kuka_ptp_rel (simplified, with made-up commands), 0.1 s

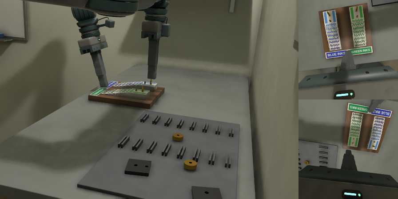R joints 86 33 -85 94 -94 93 -85, 646 -173 105, 0 0 -100, 57 82 0, 0. L joints 97 19 -114 119 -113 62 -107, 531 -6 35, 24 -17 -96, -57 -82 0, 0. Torso joints 781. Base. Camera 292 -1109 338, 33 89 -30, 94 -33 6

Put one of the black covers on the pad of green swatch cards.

R: PTP_REL {A1 -0.36, A2 3.16, A3 0.26, A4 2.26, A5 -0.10, A6 -0.01, A7 4.99}
L: PTP_REL {A1 -0.05, A2 0.00, A3 -0.02, A4 0.00, A5 -0.06, A6 -0.02, A7 0.03}
